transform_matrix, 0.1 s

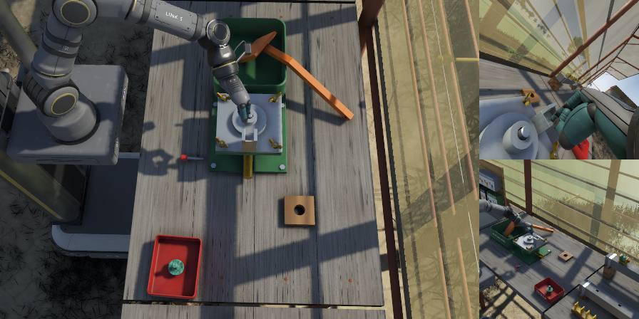R 529 -27 178, 13 -30 -95, 39 -86 33, 0, tips 18 37 68, 14 43 105, 5 36 63. Base. Camera 532 -585 1224, -1 39 -92, 100 2 0
matrix: 0.911 0.391 0.131 0.529 0.412 -0.861 -0.297 -0.027 -0.003 0.325 -0.946 0.178; gripper: 0.000; thumb: 0.018 0.037 0.068; index: 0.014 0.043 0.105; middle: 0.005 0.036 0.063
base: 0.000 0.000 0.000

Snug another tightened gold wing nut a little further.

matrix: 0.801 0.567 0.193 0.575 0.599 -0.756 -0.263 0.020 -0.003 0.326 -0.945 0.164; index: 0.014 0.041 0.105
